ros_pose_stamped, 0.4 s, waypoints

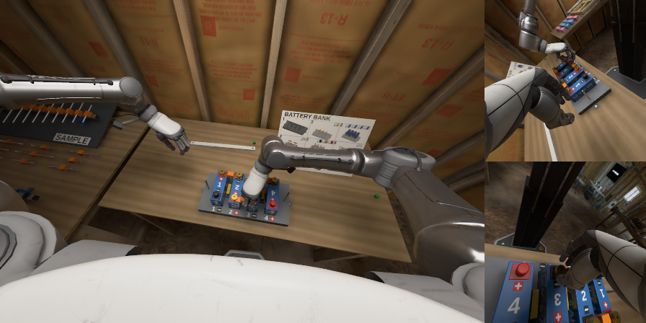R 379 -17 141, 2 1 -100, -85 52 -1, 27, tips 15 29 134, 26 72 135, 7 72 135, -11 43 71. L 506 300 262, 0 0 -100, 20 98 0, 28, tips 15 -28 134, 26 -72 135, 7 -73 135, -11 -44 71. Base. Head 5 55. Camera 128 8 761, 57 5 -82, 9 -100 0
right_pose: {position: {x: 0.3788, y: -0.0168, z: 0.1411}, orientation: {x: -0.489, y: 0.872, z: -0.001, w: 0.009}}
right_gripper: {position: 0.0274}
right_thumb: {thumb_x: 0.0149, thumb_y: 0.0288, thumb_z: 0.1345}
right_index: {index_x: 0.0262, index_y: 0.0724, index_z: 0.1349}
right_middle: {middle_x: 0.0067, middle_y: 0.0725, middle_z: 0.1355}
right_ring: {ring_x: -0.0109, ring_y: 0.0434, ring_z: 0.0709}
left_pose: {position: {x: 0.5062, y: 0.2997, z: 0.2623}, orientation: {x: 0.099, y: 0.995, z: -0.002, w: 0.000}}
left_gripper: {position: 0.0281}
left_thumb: {thumb_x: 0.0149, thumb_y: -0.0283, thumb_z: 0.1344}
left_index: {index_x: 0.0256, index_y: -0.0724, index_z: 0.1351}
left_middle: {middle_x: 0.0069, middle_y: -0.0728, middle_z: 0.1352}
left_ring: {ring_x: -0.0108, ring_y: -0.0438, ring_z: 0.0708}
base: {forward: 0.0000, left: 0.0000, turn_left: 0.000}
head: {pan: 0.093, tilt: 0.961}

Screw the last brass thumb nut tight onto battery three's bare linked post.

right_pose: {position: {x: 0.3780, y: -0.0153, z: 0.1424}, orientation: {x: -0.817, y: 0.577, z: 0.000, w: 0.000}}
right_gripper: {position: 0.0271}
right_thumb: {thumb_x: 0.0152, thumb_y: 0.0288, thumb_z: 0.1346}
right_index: {index_x: 0.0257, index_y: 0.0731, index_z: 0.1349}
right_ring: {ring_x: -0.0110, ring_y: 0.0439, ring_z: 0.0712}
left_pose: {position: {x: 0.5060, y: 0.3000, z: 0.2623}, orientation: {x: 0.099, y: 0.995, z: -0.002, w: 0.001}}
left_gripper: {position: 0.0283}
left_thumb: {thumb_x: 0.0145, thumb_y: -0.0279, thumb_z: 0.1336}
left_index: {index_x: 0.0256, index_y: -0.0725, index_z: 0.1351}
left_middle: {middle_x: 0.0064, middle_y: -0.0729, middle_z: 0.1349}
left_ring: {ring_x: -0.0107, ring_y: -0.0437, ring_z: 0.0702}
base: {forward: -0.0001, left: 0.0001, turn_left: 0.000}
head: {pan: 0.095, tilt: 0.961}
